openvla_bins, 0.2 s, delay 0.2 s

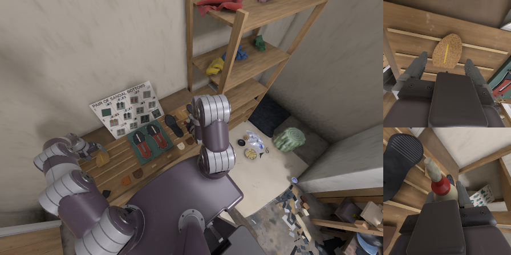R -21 -62 949, -33 -58 75, 28 -82 -51, 43. L -629 181 848, -1 51 86, 82 -49 30, 94. Base. Camera 906, 1 -51 -86

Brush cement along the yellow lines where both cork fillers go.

162 127 133 114 112 187 92 128 128 128 128 128 128 254 128 128 128
